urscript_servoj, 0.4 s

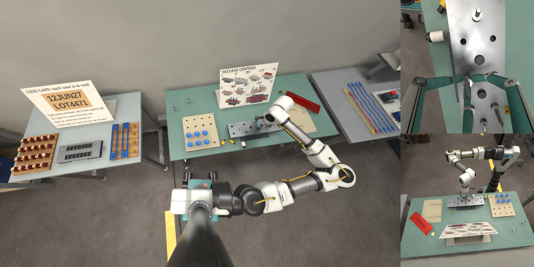R joints 102 80 -91 123 95 -95 70, 468 -406 102, 0 0 -100, 90 -43 0, 15, tips 0 -14 199, 11 7 199, -13 7 199. Torso joints 302. Base. Camera 97 -10 961, 36 1 -93, 1 -100 -1
servoj([1.7758, 1.3895, -1.5797, 2.1537, 1.6522, -1.6597, 1.2171])
rq_move(233)
set_thumb([0.000, -0.014, 0.199])
set_index([0.011, 0.007, 0.199])
set_middle([-0.013, 0.007, 0.199])
set_torso([0.302])
set_base([0.000, 0.000, 0.0000])

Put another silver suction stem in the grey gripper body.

servoj([1.7486, 1.3980, -1.5914, 2.1648, 1.6204, -1.6244, 1.2177])
rq_move(254)
set_thumb([-0.001, -0.004, 0.196])
set_index([-0.001, -0.002, 0.194])
set_middle([0.000, 0.000, 0.194])
set_base([0.000, 0.000, 0.0001])
